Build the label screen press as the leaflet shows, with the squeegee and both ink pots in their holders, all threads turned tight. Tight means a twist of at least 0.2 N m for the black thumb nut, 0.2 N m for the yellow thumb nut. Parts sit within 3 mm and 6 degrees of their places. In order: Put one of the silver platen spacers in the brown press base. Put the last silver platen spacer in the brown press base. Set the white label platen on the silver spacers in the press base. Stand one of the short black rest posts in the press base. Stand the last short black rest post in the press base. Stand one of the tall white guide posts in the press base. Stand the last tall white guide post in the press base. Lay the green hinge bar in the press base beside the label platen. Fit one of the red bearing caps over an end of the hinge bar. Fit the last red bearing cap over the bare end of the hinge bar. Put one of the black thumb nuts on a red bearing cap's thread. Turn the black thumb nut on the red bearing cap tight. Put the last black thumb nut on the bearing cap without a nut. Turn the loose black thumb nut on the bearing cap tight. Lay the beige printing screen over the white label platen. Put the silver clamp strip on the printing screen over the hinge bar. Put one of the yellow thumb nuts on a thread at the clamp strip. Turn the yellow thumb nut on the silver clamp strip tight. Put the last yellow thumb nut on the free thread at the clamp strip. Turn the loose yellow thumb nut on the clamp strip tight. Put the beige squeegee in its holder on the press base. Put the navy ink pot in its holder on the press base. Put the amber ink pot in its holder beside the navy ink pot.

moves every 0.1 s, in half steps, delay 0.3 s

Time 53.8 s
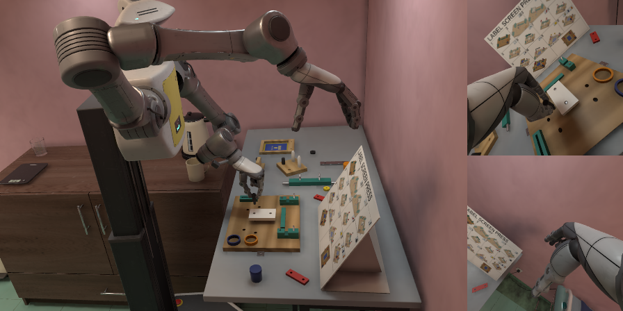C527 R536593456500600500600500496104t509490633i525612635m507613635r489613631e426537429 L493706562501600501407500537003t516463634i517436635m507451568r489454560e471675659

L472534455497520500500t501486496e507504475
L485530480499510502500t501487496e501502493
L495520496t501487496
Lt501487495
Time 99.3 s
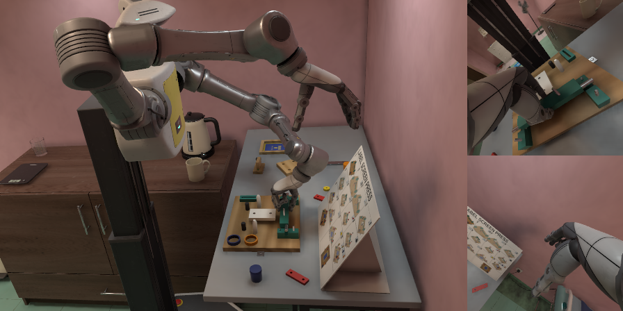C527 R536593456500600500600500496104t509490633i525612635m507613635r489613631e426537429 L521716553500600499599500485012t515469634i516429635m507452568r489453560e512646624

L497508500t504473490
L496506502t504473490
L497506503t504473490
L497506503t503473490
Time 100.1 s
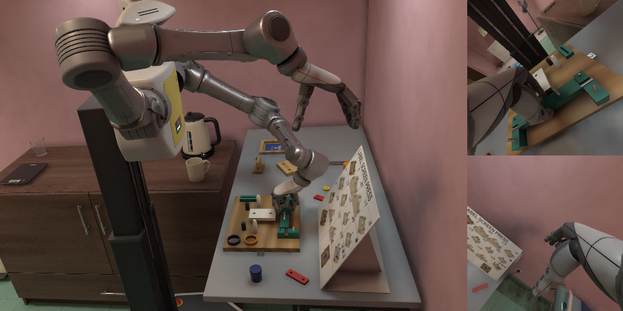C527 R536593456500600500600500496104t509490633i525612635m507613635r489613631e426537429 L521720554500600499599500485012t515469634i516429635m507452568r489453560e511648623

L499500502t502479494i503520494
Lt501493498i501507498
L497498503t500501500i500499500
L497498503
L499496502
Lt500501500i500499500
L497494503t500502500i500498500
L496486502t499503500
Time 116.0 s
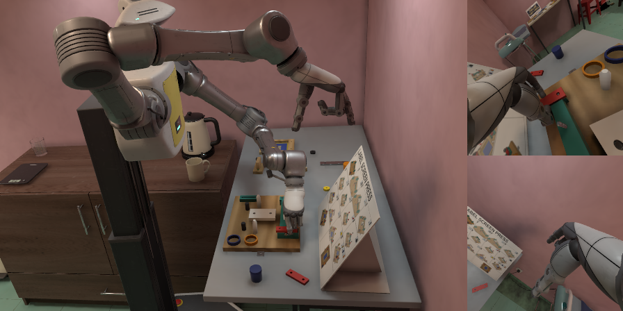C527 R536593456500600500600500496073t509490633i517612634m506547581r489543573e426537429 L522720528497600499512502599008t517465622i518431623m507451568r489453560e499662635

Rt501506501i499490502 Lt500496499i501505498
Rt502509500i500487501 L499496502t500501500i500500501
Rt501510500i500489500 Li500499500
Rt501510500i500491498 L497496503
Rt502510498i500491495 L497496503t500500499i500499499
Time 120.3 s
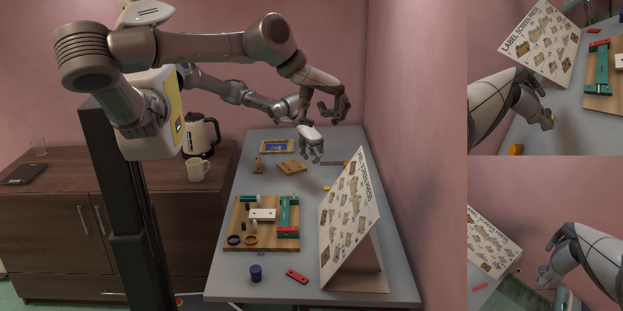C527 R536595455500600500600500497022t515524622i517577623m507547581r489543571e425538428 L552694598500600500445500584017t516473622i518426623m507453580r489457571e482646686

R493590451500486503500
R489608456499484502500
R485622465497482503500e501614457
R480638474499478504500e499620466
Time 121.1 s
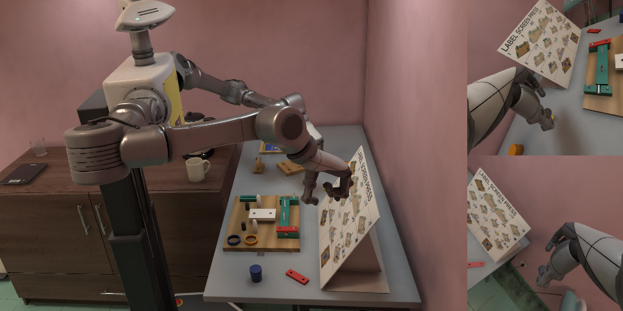C527 R533638438495600499598505520022t515524622i517577623m507547581r489543571e426576410 L552694598500600500445500584017t516473622i518426623m507453580r489457571e482646686

R477646561501472498500e502648520
R477634574501472498500e503638531
R479622583501472498500e503630538
R480604586501472496500e503616544
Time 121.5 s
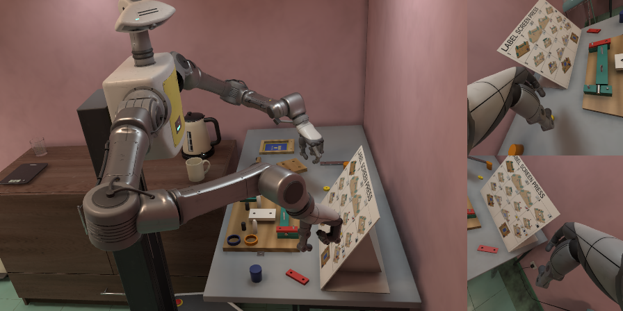C527 R529672444494600498591506540022t515524622i517577623m507547581r489543571e426609408 L552694598500600500445500584017t516473622i518426623m507453580r489457571e482646687

R481588585502476494500e501602547
R483570581502480494500e502586545
R485554573502482494500e503568541
R488540560503486497500e502552535
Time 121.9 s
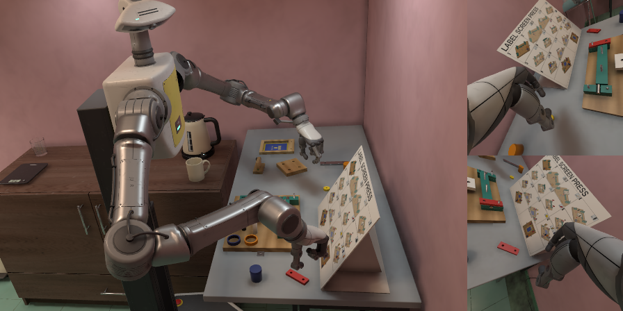C527 R525698462496600498581504559022t515524622i517577623m507547581r489543571e426637416 L552694598500600500445500584017t516473622i518426623m507453580r489457571e482646687

R490526541503490497500e503536525
R494512523501494498500e503520515
R497504510e505508507
hold
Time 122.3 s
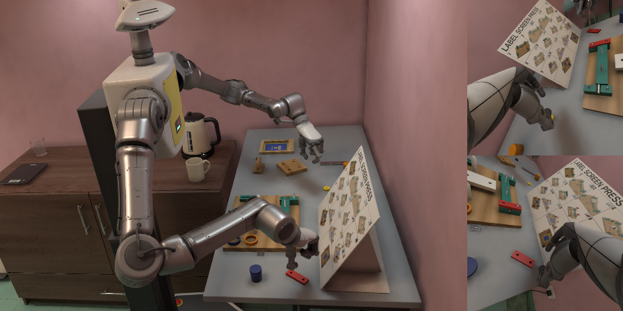C527 R523710476499600500573501568022t515524622i517577623m507547581r489543571e425652425 L552694598500600500445500584017t516473622i518426623m507453580r489457571e482646687

hold
hold
hold
hold
R498498499
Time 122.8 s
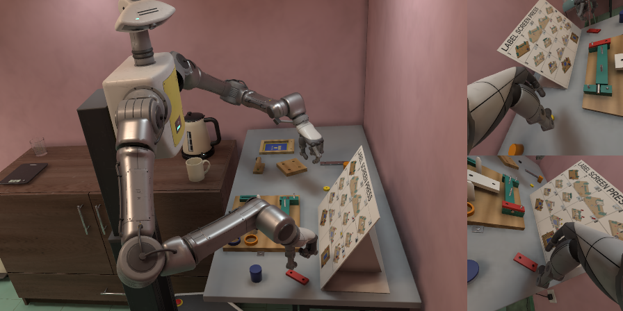C527 R523711478500600500572500569022t515524622i517577623m507547581r489543571e425655427 L552694598500600500445500584017t516473622i518426623m507453580r489457571e482646686

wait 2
R499498502
hold
R499502502
R499522502
R499544502
R499554502500500497500
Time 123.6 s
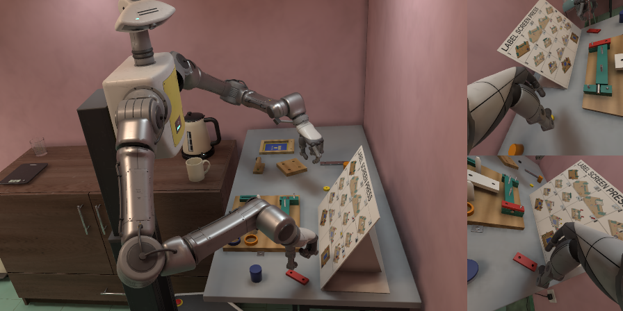C527 R523711478500600500572500569022t515524622i517577623m507547581r489543571e425655427 L552694598500600500445500584017t516473622i518426623m507453580r489457571e482646686

R499550502
R499530502
hold
hold
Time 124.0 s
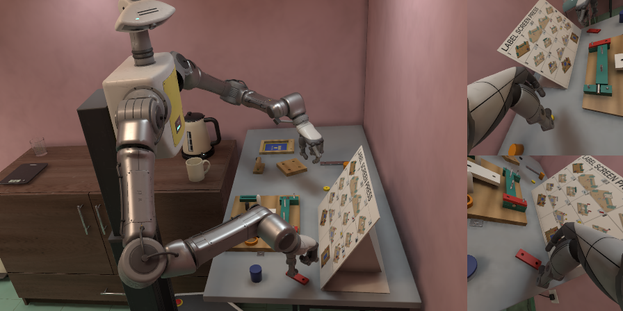C527 R523719478500600500572500569022t515524622i517577623m507547581r489543571e425658429 L552694598500600500445500584017t516473622i518426623m507453580r489457571e482646686

hold
R496506505t500501500i500499500
R497516510t500505499i500495499m500500498r500500499
R497526510t500501500i500499500m500500499r500501500
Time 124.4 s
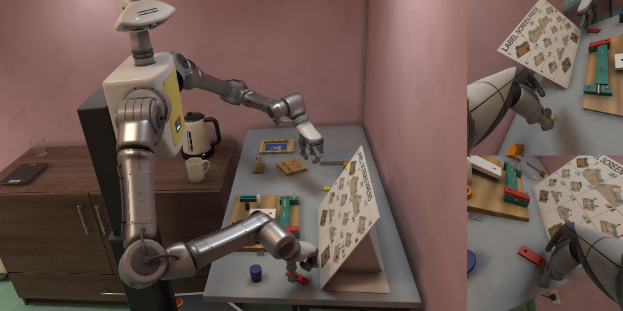C527 R523723478500600500572500569022t515524622i517577623m507547581r489543571e425660431 L552694598500600500445500584017t516473622i518426623m507453580r489457571e482646686

R497532510r500500501
R498526509m500500501r500500501
R497516503
R499508502
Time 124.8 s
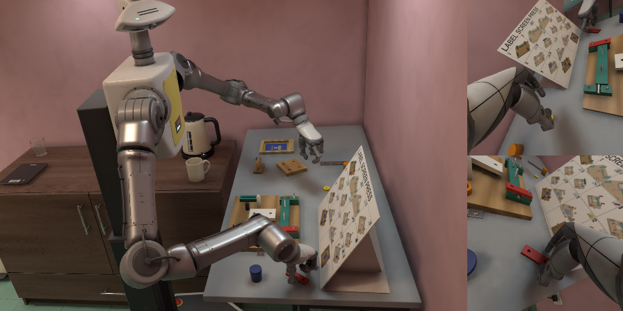C527 R523728480500600500572500569018t516527622i517575623m507547579r489544571e425662433 L552694598500600500445500584017t516473622i518426623m507453580r489457571e482646686

hold
R497502500499500502500i500500501
hold
hold
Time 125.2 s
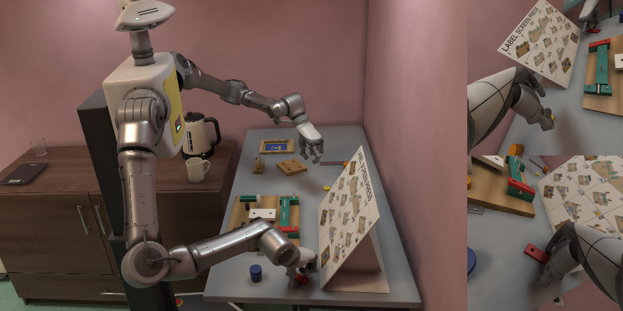C527 R523731480501600500572499569020t516525622i517576623m507547580r489543572e425664434 L552694598500600500445500584017t516473622i518426623m507453580r489457571e482646686

Rt500502500i500499501
Rt501505500i501496501
hold
Rt501505500i501495500
Rt501505500i500495500
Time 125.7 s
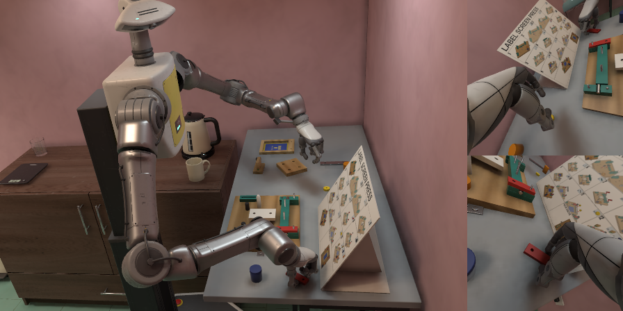C527 R523731480500600500572500569019t516526622i517575623m507547580r489543572e425664434 L552694598500600500445500584017t516473622i518426623m507453580r489457571e482646686

Rt501505500i500495500
Rt500501500
Rt500504499i500496499m500500499r500500499
Rt501509497i502491497m500500497r500500497
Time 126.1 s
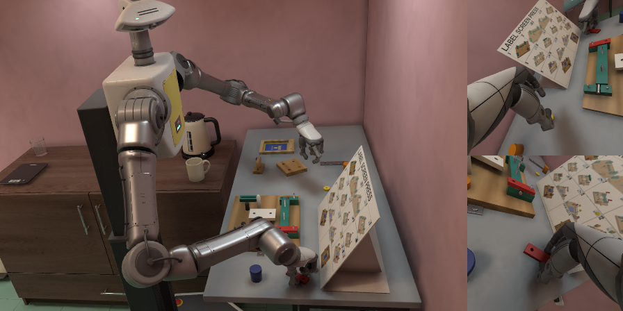C527 R523731481500600500572500569011t517532622i518571623m507547580r489543572e425664434 L552694598500600500445500584017t516473622i518426623m507453580r489457571e482646686

Rt501514495i502487494m500500496
Rt501513496i502488495r500500497
R496490499t501513496i502487495m500500497r500500497
R497476500t501513496m500500497r500500497
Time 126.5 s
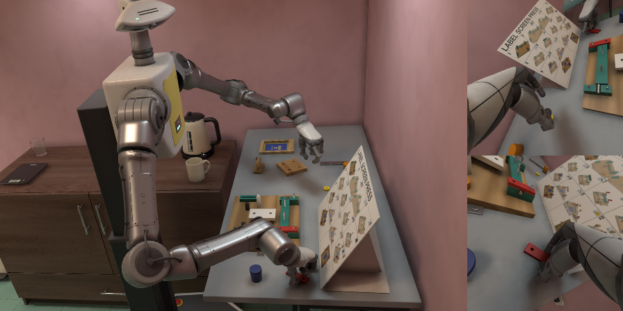C527 R523731481500600500572500569008t517533622i518569623m507547579r489544570e425664434 L552694598500600500445500584017t516473622i518426623m507453580r489457571e482646686

R499452502t501513496m500500497r500500497
R499434504500498500500t501513496m500500497r500501497
R499422520500496500500t501513496m500500497r500501497
R500420538500492500500t501513496m500500497r500501497e522490492
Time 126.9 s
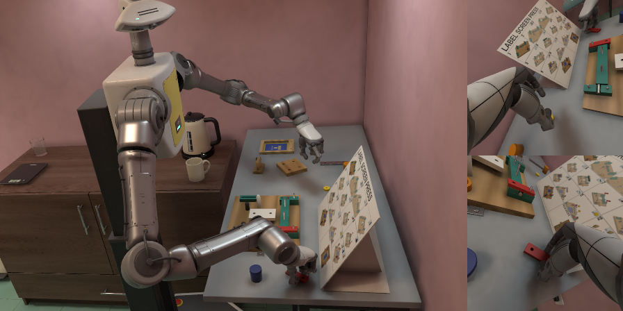C527 R523729480500600500572500569007t517534622i518569623m507547574r489544566e425663434 L552694598500600500445500584017t516473622i518426623m507453580r489457571e482646686

R501436565500488500500t501513496m500500497r500501497e538504507
R503456592500482500500t501513496m500501498e553516520
R505476609500478500500t501513496m500501498r500501499e565528534
R506490617502478501500t500513496m500501499r500501499e569536548
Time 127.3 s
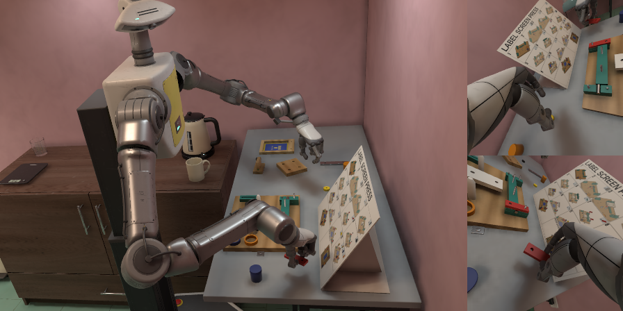C527 R523714484500600499570500572007t517534622i518569623m507547571r489545563e427659430 L552694598500600500445500584017t516473622i518426623m507453580r489457571e482646686

R506496617502478501500t500513496m500501499
R506496617500476500500t500513495
R504496619500476500500t500513495
R504496619503478500500t500513496
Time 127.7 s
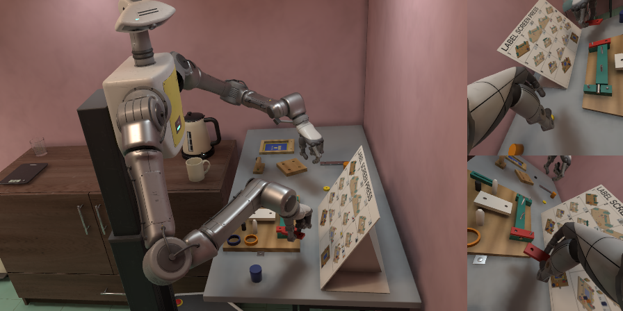C527 R525708507500600499558501581008t517534622i518569623m507548568r489546560e440664437 L552694598500600500445500584017t516473622i518426623m507453580r489457571e482646686

R506496617503478500500t500513496
R504496616500478500500t500513496e567518579
R503496618500476500500t500513496
R504496616501476498500t500513496
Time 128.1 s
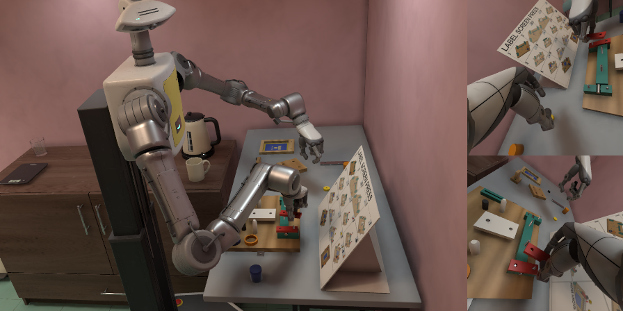C527 R527707533500600499543501590008t517534622i518569623m507549567r489546560e455670450 L552694598500600500445500584017t516473622i518426623m507453580r489457571e482646687

R506496617501478498500t500513496
R505500609503480500500t500513495
R503516577503484500500t500513495
R500530538501492498500t500513496
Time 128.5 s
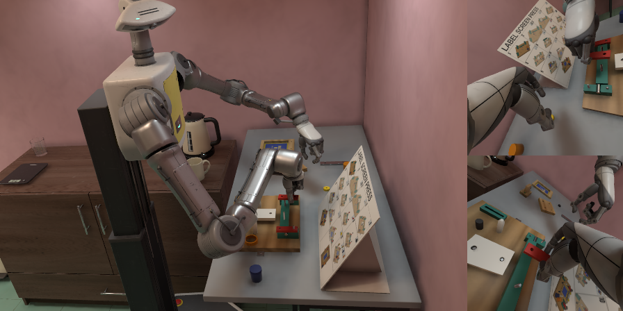C527 R528707559500600499526501596008t517534622i518569623m507549567r489546560e471673468 L552694598500600500445500584017t516473622i518426623m507453580r489457571e482646687

R498528512t500513496
R497520500t500513496
Rt500513496
Rt500513496
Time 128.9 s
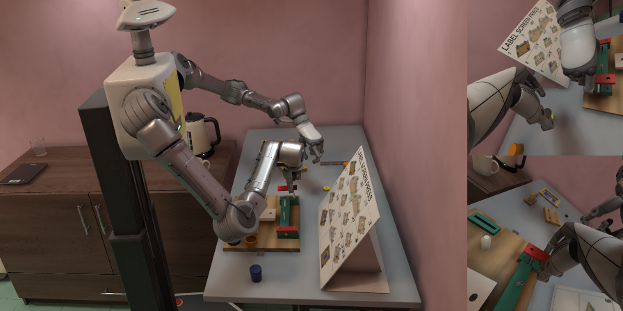C527 R530711577500600499515501599008t517534622i518569623m507549567r489546560e479673481 L552694599500600500445501584017t516473622i518426623m507453580r489457571e482646687

Rt500513496
Rt500513495
Rt500513495
Rt500513496
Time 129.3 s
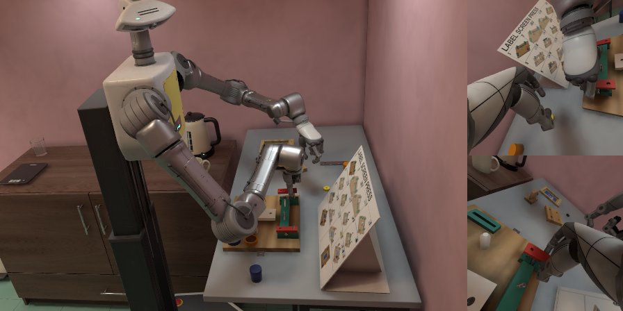C527 R530714577500600499515500599008t517534622i518569623m507549567r489546560e478674482 L552694598500600500445501584017t516473622i518426623m507453580r489457571e482646687

R497498495t500513496
Rt500513496
Rt500513496
Rt500513496
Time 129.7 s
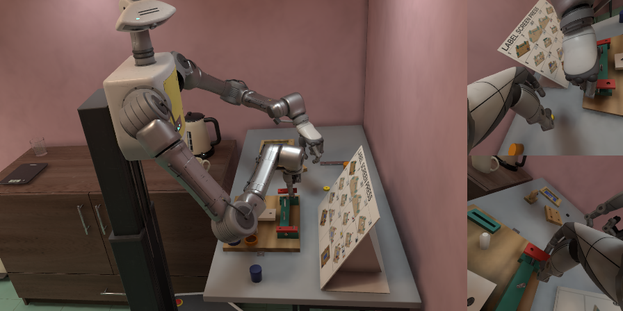C527 R530714577501600500515500599008t517534622i518569623m507549567r489546560e478674482 L552694598500600500445501584017t516473622i518426623m507453580r489457571e482646687

Rt500513496
Rt500513495
R500500497500500503500t500513495
R501504496501504506500t500513496
R501506496t500513496
R498508496500502503500t500513496
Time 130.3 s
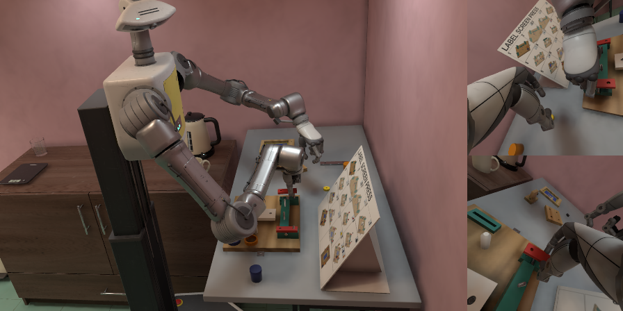C527 R529714577500600500515500599008t517534622i518569623m507549567r489546560e477674482 L552694598500600500445501584017t516473622i518426623m507453580r489457571e482646687

R497508497t500513496
R497508497t500513496
R497510497t500513495
R498510499t500513495
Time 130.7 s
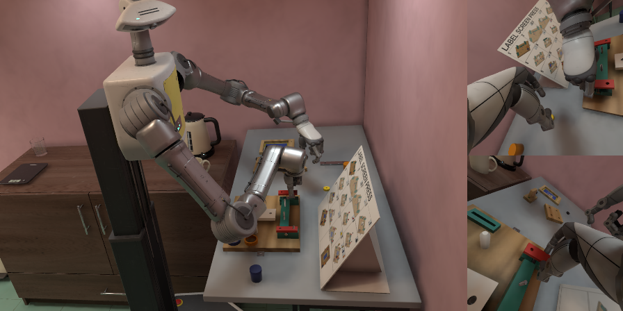C527 R530716576497600500517501599008t517534622i518569623m507549567r489546560e477674482 L552694598500600500445501584017t516473622i518426623m507453580r489457571e482646687

R498508499t500513496
R498508499t500513496
R497508497t500513496
R497508497t500513496
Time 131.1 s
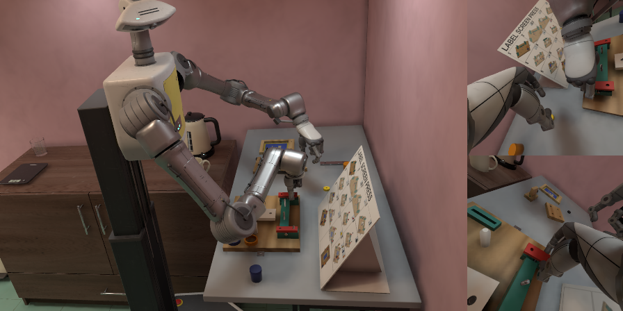C527 R530718576497600500517501599008t517534622i518569623m507549567r489546560e477674482 L552694598500600500445501584017t516473622i518426623m507453580r489457571e482646687

R498506499t500513496
Rt499513495
Rt499513495
Rt499513496
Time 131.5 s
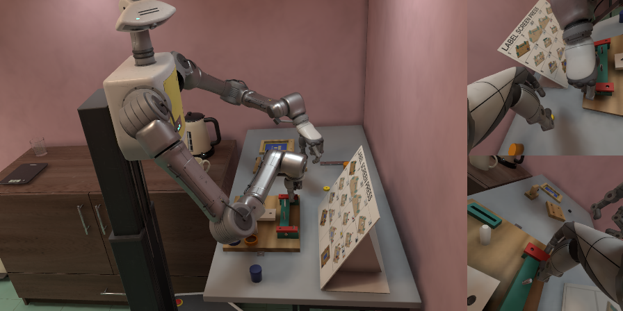C527 R530720576497600500517501599008t517534622i518569623m507549567r489546560e476675482 L552694598500600500445501584017t516473622i518426623m507453580r489457571e482646687

Rt499513496
R497498497t500507498i501494498 L499500507500498500500t499504500i499496500
Rt500500499i500499500 L501506521500492500500
R498496499t500499500i500501500 L505514545500484500500
R498496499 L511522573500474500500
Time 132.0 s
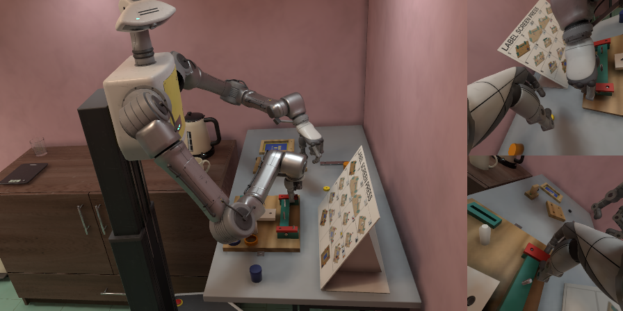C527 R530720576497600500517501599008t517534622i518569623m507549567r489546560e476675482 L552694599500600500445501584017t516473622i518426623m507453580r489457571e482646687

R498496499t500499500i500501500 L514528594500466500500
R498496499 L516534605502462501500
R498490499t500497500i500503500 L516534605501462498500
R497486497 L517534606501462498500
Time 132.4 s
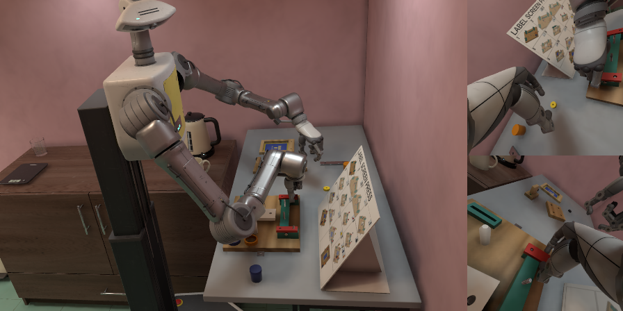C527 R530720576497600500517501599011t517532622i518571623m507549567r489546560e476675482 L554698611500600499433501574023t515476622i517422624m507453580r489457571e476646691

R497470495t500497500m500499504r500499504 L517534606501462498500
R496444489m500499506r500497506e511492493 L517534606503462500500
R495432468t500498500m500500506r500497507 L516534608503462500500
R493436438m500500507r500499506 L516534608501462498500
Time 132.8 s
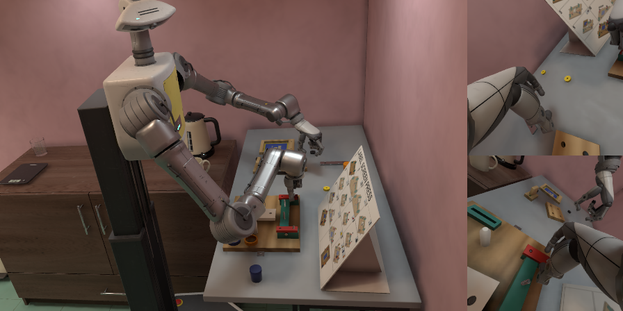C527 R530718576497600500517501599015t516530622i518573623m507549568r489546560e477674482 L558706635500600499415500552023t515476622i517422624m507453580r489457571e465647696

R489450412500500500500m500500506r500500505 L517534606501462498500
R487470392m500499505 L517534603501462498500
R486484381500500500500r500500502 L517532603501462498500
R487488379i499501500 L516530598503464500500
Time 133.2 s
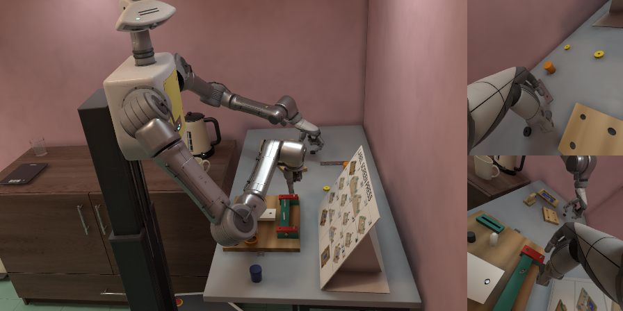C527 R529704567498600500517500598017t516528622i518574623m507548576r489543569e477672475 L563714659500600499403500526023t515476622i517422624m507453580r489457571e458649698

R487488379 L514526581503470500500
R487486379500500500500e450464416 L509518556501480498500
R487486379 L505508529501488498500
R485486378
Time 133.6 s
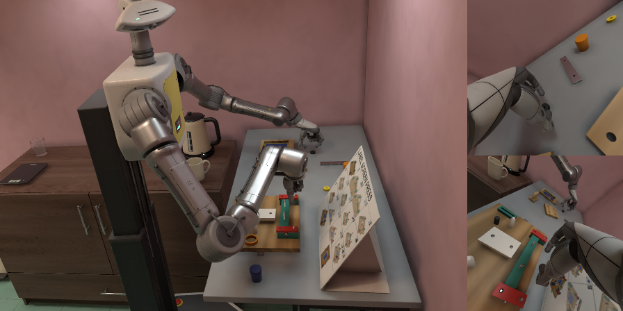C527 R526700542499600500517500598017t516527622i517574623m507547580r489543571e469666455 L566721681499600499400499499023t515476622i517422624m507453580r489457571e456653696

R485486378498500499500
R487488379
R486488383
R487486389e454448452
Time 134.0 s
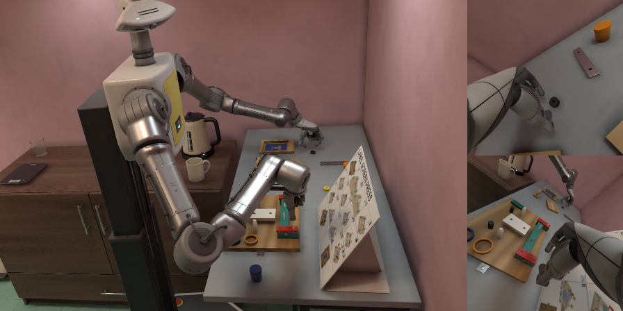C527 R523697516500600500517500598017t516527622i517575623m507547580r489543571e457657437 L568723688500600499400500491023t515476622i517422624m507453580r489457571e456654695

R490488407
R492492437
R495496465
hold
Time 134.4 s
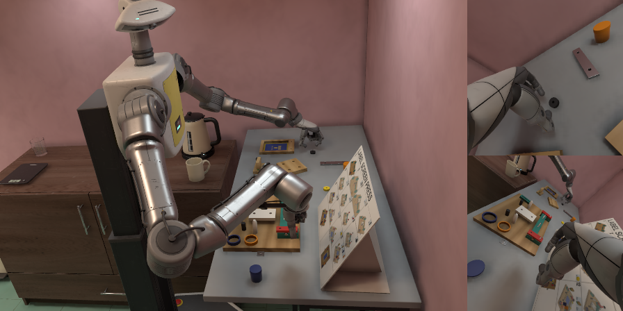C527 R521694491500600500517500598017t516527622i517575623m507547580r489543571e445644423 L568723687500600500400500491023t515476622i517422624m507453580r489457571e456654695

hold
hold
hold
hold
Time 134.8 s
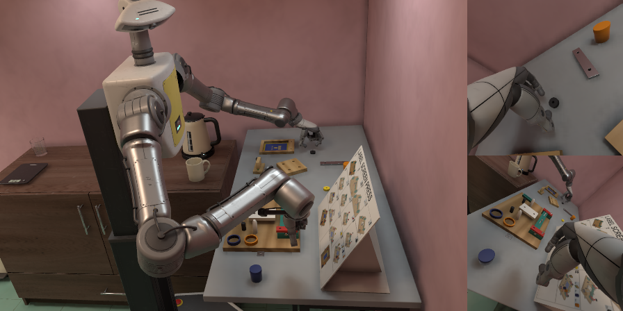C527 R520694485500600500517500598017t516527622i517575623m507547580r489543571e441640420 L568723687500600500400500491023t515476622i517422624m507453580r489457571e456654695

hold
R499500502
hold
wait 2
L501504496t500499500i500501500
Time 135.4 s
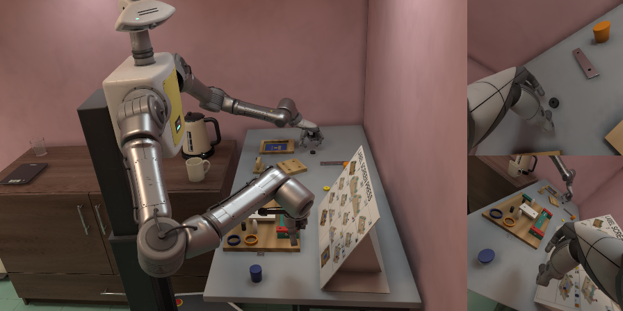C527 R520694485500600500517500598017t516527622i517575623m507547580r489543571e441640420 L568723687500600500400500491023t515476622i517422624m507453580r489457571e456654695

L505514491t500495500i501505499m500500499r500500499
L508526491t500499500i500501500m500500501r500500501
L506532492r500500501
R497498500 L502526494i500499500m500500501
L498516499
